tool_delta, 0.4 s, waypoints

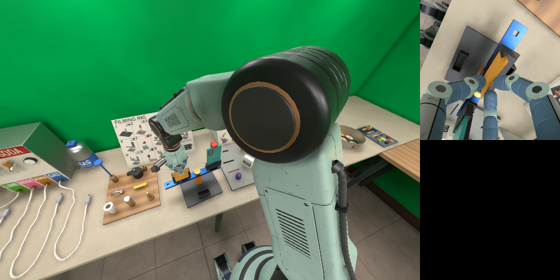R -131 523 332, 2 100 -1, -41 2 91, 12, tips 0 -15 146, 12 7 146, -12 7 146. Base. Head -19 46. Camera 1520, 0 72 70, 100 0 0

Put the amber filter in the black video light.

R500497510499500499501t500500500i501500501m499500500
